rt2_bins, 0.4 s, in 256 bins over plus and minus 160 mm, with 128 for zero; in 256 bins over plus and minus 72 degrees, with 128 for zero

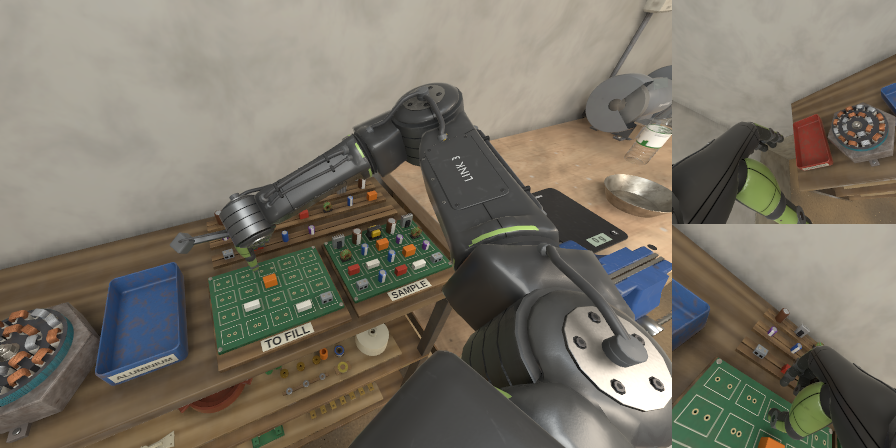R 517 -195 50, 0 -1 -100, 94 -34 0, 19, tips 15 23 125, 15 71 126, 6 44 74, -10 41 66, -22 40 59. L 462 371 329, 0 0 -100, -100 0 0, 96, tips 15 12 123, 21 -106 124, 4 -106 125, -13 -107 122, -28 -104 102. Base. Head -42 43. Camera 84 -54 545, 54 -48 -69, -66 -75 0

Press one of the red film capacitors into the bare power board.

0 168 101 120 129 128 130 205 128 128 128 128 128 128 128 128 128 128 128 128 128 128 129 128 128 128 128 128 128 0 128 128 128 128 128 128 128 128 128 128 128 128 128 128 128 128 128 128 128 128
